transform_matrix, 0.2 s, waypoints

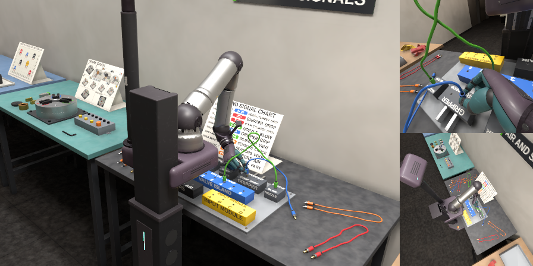R 375 -60 888, 22 -72 -65, -96 -29 0, 2, tips 17 35 124, 16 57 125, 7 45 63, -10 43 56, -22 42 51. Base. Camera -898 -923 1726, 68 61 -40, 67 -74 2
matrix: 0.192 -0.956 0.223 0.375 -0.624 -0.295 -0.724 -0.060 0.758 0.000 -0.653 0.888; gripper: 0.002; thumb: 0.017 0.035 0.124; index: 0.016 0.057 0.125; middle: 0.007 0.045 0.063; ring: -0.010 0.043 0.056; little: -0.022 0.042 0.051
base: 0.000 0.000 0.000

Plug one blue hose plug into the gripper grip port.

matrix: 0.193 -0.956 0.223 0.376 -0.626 -0.295 -0.722 -0.060 0.756 0.000 -0.655 0.886; gripper: 0.000; thumb: 0.020 0.067 0.109; index: 0.023 0.026 0.108; ring: -0.010 0.042 0.056
base: -0.001 0.001 0.001
